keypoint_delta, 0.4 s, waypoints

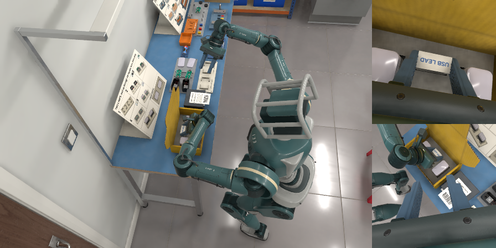R 4 1129 1010, -40 77 -50, -78 0 62, 40. L -131 1437 850, -64 76 12, 17 -1 98, 48. Base. Camera 1480, -7 85 52, 100 8 0

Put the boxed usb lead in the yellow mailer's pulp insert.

R500500500500500500500500500 L495500501498500489502500509 B500500500
